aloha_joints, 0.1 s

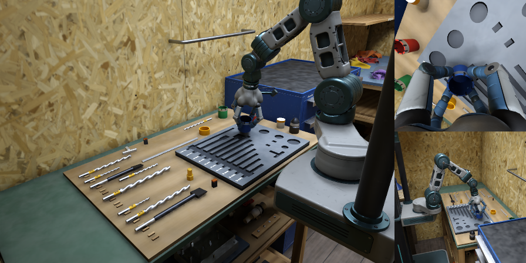R joints 56 -61 12 126 8 32 -90, 508 -150 95, 18 -10 -98, 1 99 -10, 49, tips 0 -34 157, 34 0 157, 0 34 157, -34 0 157. Torso joints 579. Base. Camera -178 757 567, 67 -62 -42, -69 -73 -3
[0.979, -1.059, 0.213, 2.195, 0.137, 0.555, -1.572, 0.30, 0.000, -0.034, 0.157, 0.034, 0.000, 0.157, 0.000, 0.034, 0.157, -0.034, 0.000, 0.157, 0.579, 0.000, 0.000, 0.000]

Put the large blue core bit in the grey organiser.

[1.019, -0.964, 0.284, 2.094, 0.119, 0.548, -1.697, 0.21, 0.000, -0.014, 0.149, 0.004, 0.000, 0.143, 0.000, 0.004, 0.143, -0.004, 0.000, 0.143, 0.579, 0.000, 0.000, 0.000]
